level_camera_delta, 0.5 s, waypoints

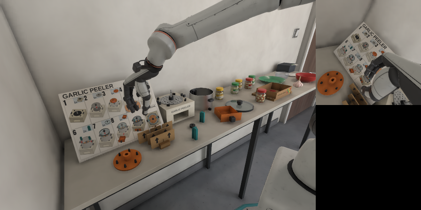R -101 282 575, -1 100 1, -77 -1 63, 38, tips 21 37 177, 34 96 178, 9 96 177, -14 57 94, -30 55 85. Base. Camera 463, -4 42 91, 100 8 0

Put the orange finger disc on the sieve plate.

R442609406500502500501t500500500i500499500m500500500r500500499l500500500 B500500500
